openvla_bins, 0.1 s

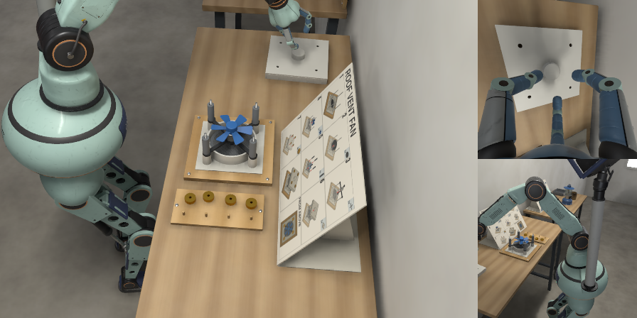R 172 -374 1575, 40 45 80, 75 34 -57, 53, tips 0 -35 146, 30 17 146, -30 17 146. Base. Camera 1071, 1 -64 -77

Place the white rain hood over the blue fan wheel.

129 129 130 126 123 132 96 128 128 128 128 128 128 128 128 128 128 128 128
